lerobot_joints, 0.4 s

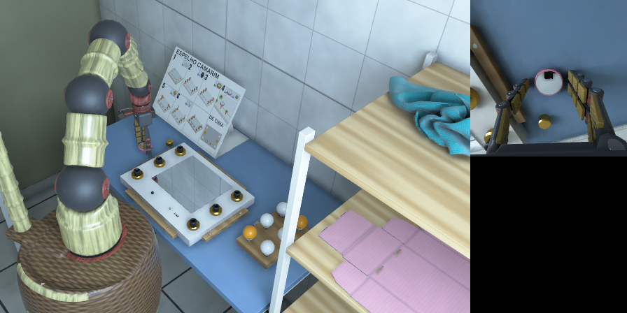R joints -19 38 30 77 0 33 60, 629 210 23, 0 0 -100, 65 76 0, 75. Torso joints 296. Base. Camera -645 -665 1307, 70 27 -66, 40 -92 5
{"j1.pos": -19.3, "j2.pos": 38.4, "j3.pos": 30.4, "j4.pos": 77.4, "j5.pos": -0.1, "j6.pos": 33.2, "j7.pos": 60.3, "grip.pos": 57, "t1.pos": 296.2, "forward.pos": 0.0, "left.pos": 0.0, "turn_left.pos": 0.0}

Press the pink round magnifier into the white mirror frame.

{"j1.pos": -19.3, "j2.pos": 38.4, "j3.pos": 30.4, "j4.pos": 77.4, "j5.pos": -0.1, "j6.pos": 33.3, "j7.pos": 60.3, "grip.pos": 33, "t1.pos": 296.2, "forward.pos": 0.2, "left.pos": 0.0, "turn_left.pos": 0.0}
